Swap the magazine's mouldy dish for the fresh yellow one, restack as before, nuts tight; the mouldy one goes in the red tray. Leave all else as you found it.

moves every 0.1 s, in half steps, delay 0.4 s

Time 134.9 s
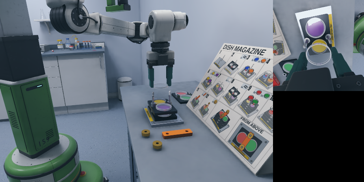C519 R522559423500600500401500485058e502508503

hold
hold
hold
R500502500
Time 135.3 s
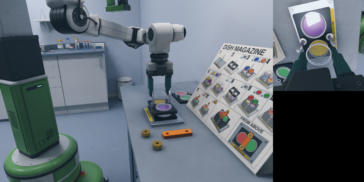C519 R522569425500600500401500485058e499515504

R501508499
R501516499
R500520500
R500518500
R500514500e499502501
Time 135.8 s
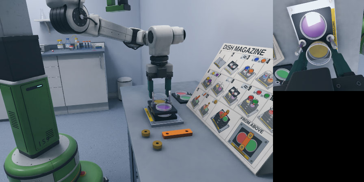C519 R522571425500600500401500485058e498515504

Re500496503
hold
R499500499
hold
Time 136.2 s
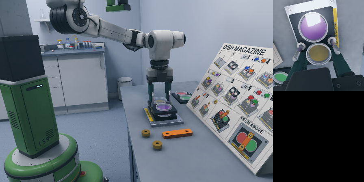C519 R522575425500600500401500485058e498518503

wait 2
R500500500500498500516
hold
R500500500500500500500
hold
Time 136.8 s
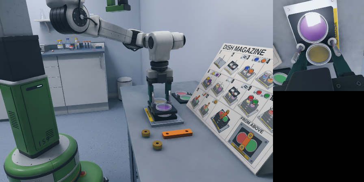C519 R522575425500600500401500485058e498517503

hold
hold
hold
hold
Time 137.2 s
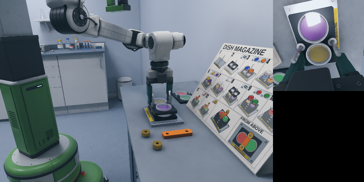C519 R522575425500600500401500484073e498517503

R500478503
R503458506
R516446518
R531446534500500500520
R549458556
R564478572
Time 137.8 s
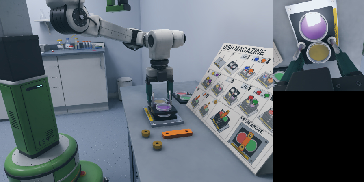C519 R522572425500600500401500484074e498516504

R573496580e469482528
R574510582e475488521
R572524582e479502514
R570532578e485512508
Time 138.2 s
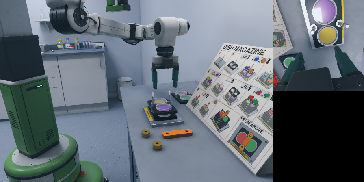C519 R530563434500600500401500484074e496510507

R562538568e493512502
R549540556e499512499
R533536538
R521530522
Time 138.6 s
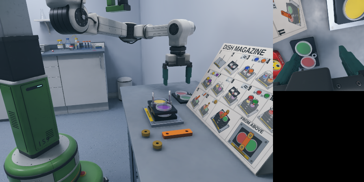C519 R546566452500600500401500484094e490508512

R509518508
hold
R500500500
hold
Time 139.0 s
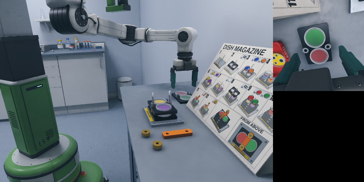C519 R556574462500600500401500484094e489511512

R500502500
R501512499
R501526499
R500538500
R500544500
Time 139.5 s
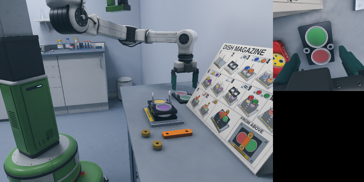C519 R556575463500600500401500484094e489512511

R500538500
R499528499500500500483
R499516499
R500506500
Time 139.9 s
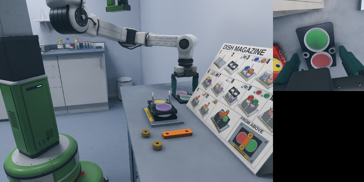C519 R557582463500600500401500484094e489515511

hold
hold
hold
hold
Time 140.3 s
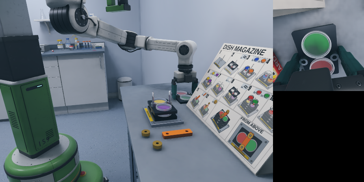C519 R556587463500600500401500484086e489519510

R494482500e496486507
R483462498e491478513
R456446495e476472524
R430440487e463470531
R415438477
R409440466
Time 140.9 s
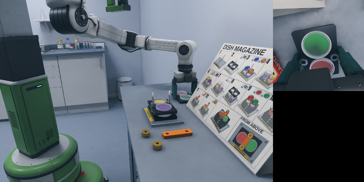C519 R556586463500600500401500484086e489518510

R413442453
R420444440
R432448424e527480492
R444452413e551482477
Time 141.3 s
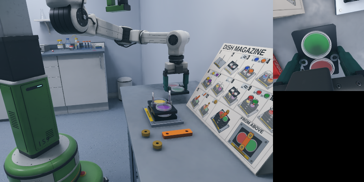C519 R543574460501600500401501484086e482512516

R463458401e576486458
R480468395e592488441
R497482400
R507494412
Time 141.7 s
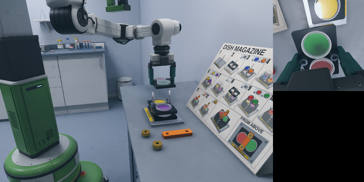C519 R526563447501600500401501484086e482508517

R511508437
R510516463
R505512486
hold
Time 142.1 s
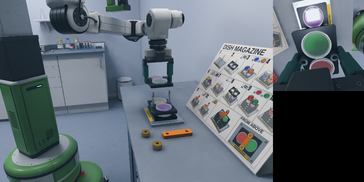C519 R521556426500600500401500484086e500506505

R500498500
hold
hold
R499502501
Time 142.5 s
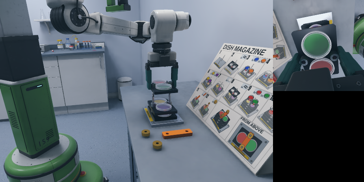C519 R523559417500600500401500484086e507508497

R499508501
R500516500
R499522499
R499530499
R500536500
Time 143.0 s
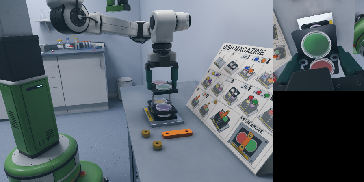C519 R523559417500600500401500484086e507508497

R500538500
R500534500
R500526500
R500516500
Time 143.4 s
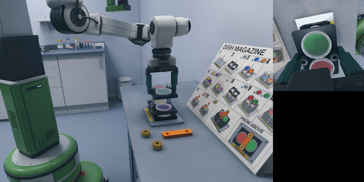C519 R523564417500600500401500484086e506511497

hold
R500500500
hold
hold
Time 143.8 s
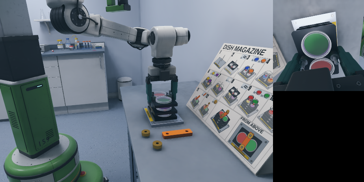C519 R523572417500600500401500484086e505515497

R500500500500500500514
hold
hold
hold
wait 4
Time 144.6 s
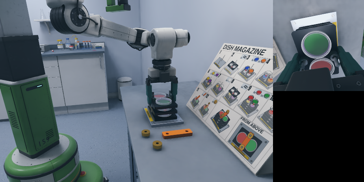C519 R523573417500600500401500484089e505516497

R500480500
R500456500e509470502
R499438499500498500500e511460502
R501430493500492500500e517460494
R506438476500470500500e529468475
R509456454500444500460
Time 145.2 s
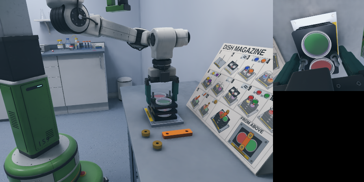C519 R523571417500600500401500484094e505515497

R514476434500420500460
R516492423500404500460
R516508417500398500500e547514416
R518524416500398500500e540520418
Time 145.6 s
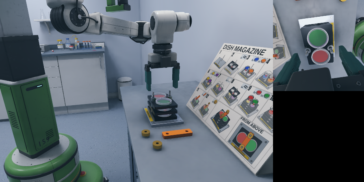C519 R524558414500600500403500474094e509507495

R518544419500400500460e529536424
R516560423499404499468e520546428
R512572440499424499500e507550444
R510576460499448499500e497550465
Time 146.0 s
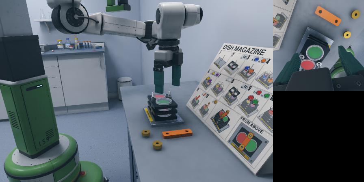C519 R527555399500600500440500420087e520509480

R505564480499472499500e492538482
R501544493
R500522500500498500500
hold
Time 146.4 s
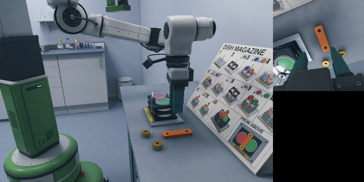C519 R531567383500600500504500400051e524517465

hold
hold
hold
R500510500
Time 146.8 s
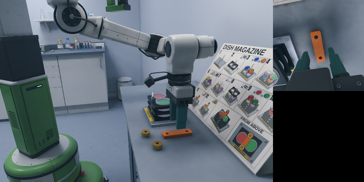C519 R531578380500600500517500401046e523523462

R500522500
R500532500
R500534500
R500530500
R500522500499500499470
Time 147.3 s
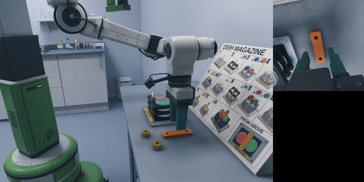C519 R531579380500600500516500401046e523524462

R500512500
hold
R500502500
hold
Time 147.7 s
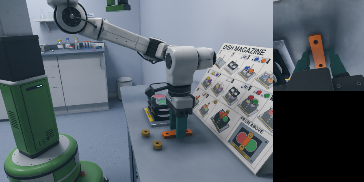C519 R532586380500600500517500401046e521528462

hold
hold
hold
hold
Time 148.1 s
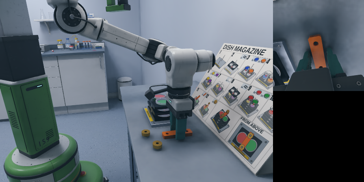C519 R532587380500600500517500401034e521529462

R499478501
R497454506
R495430520e509462519
R492416536e507452531
R488412557
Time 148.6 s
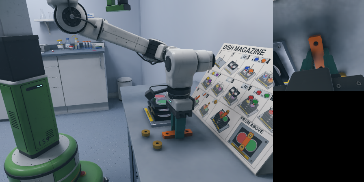C519 R532587380500600500517500401025e521529462

R483420574e487444570
R481434589e477434585
R479448597e462448592
R479466594e450474587
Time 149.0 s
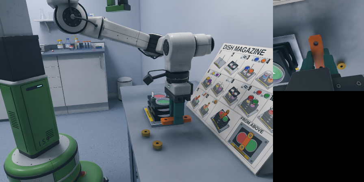C519 R531574384500600499517499401025e522522467

R480482584501502501500e448492574
R486500563e456500557
R492512539
R495512517
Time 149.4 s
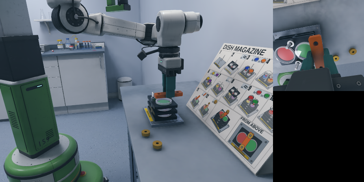C519 R527559402501600499516499401025e517510484

hold
hold
hold
R501502501
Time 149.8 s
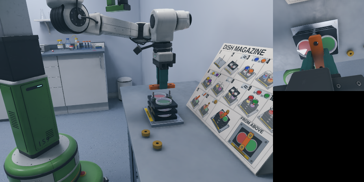C519 R523558416500600500516500401025e507510497

R501508501
R500516500
R500520500
R500524500
R500526500
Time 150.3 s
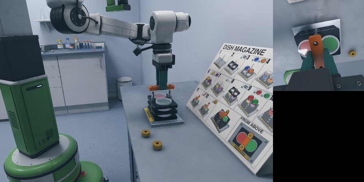C519 R523559417500600500516500401025e507510497

R500522500
R500514500
R500506500
R500502500
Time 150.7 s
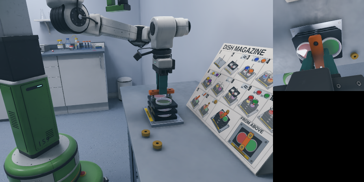C519 R523564417500600500516500401025e506513497

hold
hold
R500500500500500500521
hold
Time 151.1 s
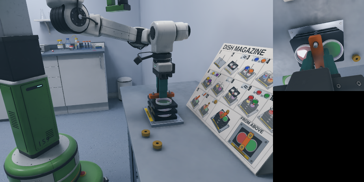C519 R523567417500600500516500401025e505515497

hold
hold
hold
hold
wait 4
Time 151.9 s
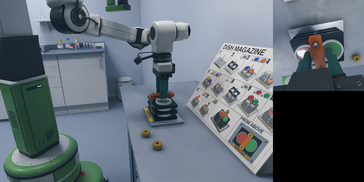C519 R524567417500600500516500401042e505515497

R499478499
R498456493500498500500
R495448476500490500500e527470479
R491456454500482500500e542468460
R485478424500472500500e559460432
R482500402500462500500e567472409
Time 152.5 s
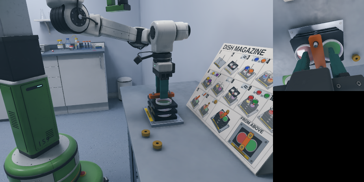C519 R523565417500600500516500401046e505514497

R480522392500458500500
R480538392500458500500
R478548393500460500500
R480552398499460499500e527538397
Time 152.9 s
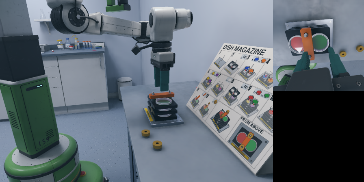C519 R522557407500600500528500404046e514507489

R482552407499464499500e516538409
R485550421497470500500e506536422
R489542444497478500500
R494532465499486499500
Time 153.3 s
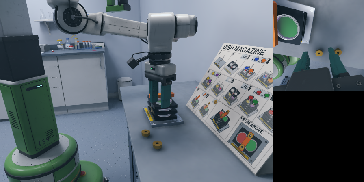C519 R517564384500600501556501417046e526511465

R496516483
R500504494500498500500
hold
hold
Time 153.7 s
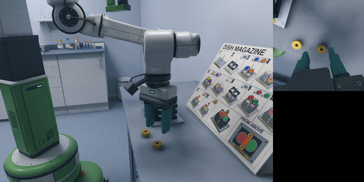C519 R514575367500600500574500432046e528519448

R499510501
R499522501
R499532501
R500534500
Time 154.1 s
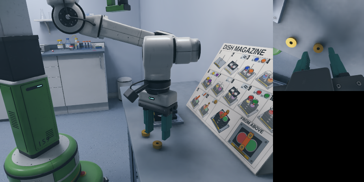C519 R514577365500600500576500435046e528520446

R500530500
R500522500500500500470
R499512501e500500503
R500504500
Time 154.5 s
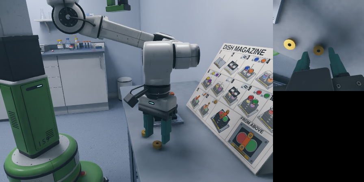C519 R514581365500600500576500435046e527523446

R500500500
hold
hold
R500500500
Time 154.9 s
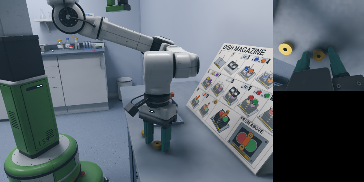C519 R514586365500600500576500435046e526525446

hold
hold
hold
hold
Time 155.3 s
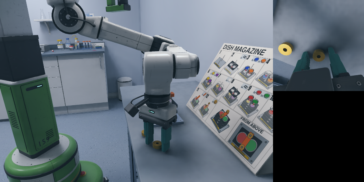C519 R514586365500600500576500435046e526525446

hold
R502480507500498500500
R505460518500494500500
R513444542500486500500
